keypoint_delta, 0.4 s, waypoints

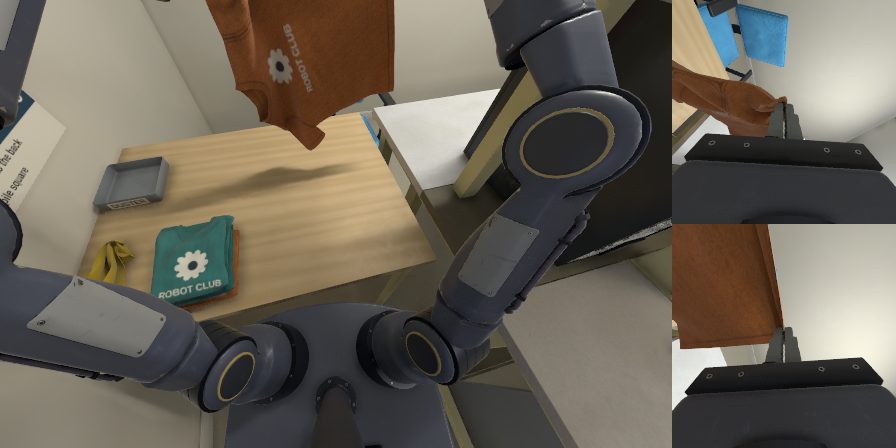R 89 56 636, -24 35 91, -13 -94 32, 3. L -225 82 556, 28 33 90, -9 -92 37, 3. Base. Head -5 58. Camera 586, 0 85 53, 100 0 0

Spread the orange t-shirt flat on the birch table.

R500500499500496502502504499 L500500500500503498499495501 B501499500 E499499
